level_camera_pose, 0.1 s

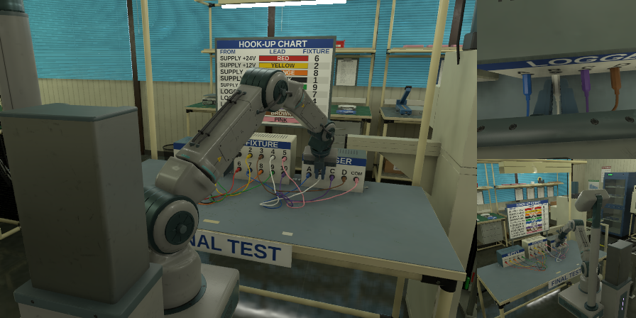R 299 405 1192, 15 87 47, 95 0 -31, 10. Base. Camera 466, 0 28 96, 100 0 0
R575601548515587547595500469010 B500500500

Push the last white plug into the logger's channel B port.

R576601552516586548595500469000
